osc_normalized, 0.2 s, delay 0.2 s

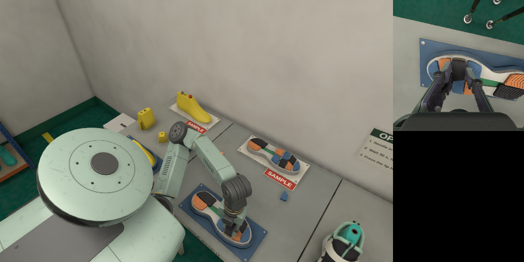R 406 -196 68, 0 0 -100, -20 98 0, 28. Base. Camera 56 -383 916, 52 50 -69, 67 -74 -3

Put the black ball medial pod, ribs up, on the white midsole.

[0.000, 0.002, -0.021, 0.000, 0.000, 0.000, 0.68, 0.000, 0.000, 0.000]
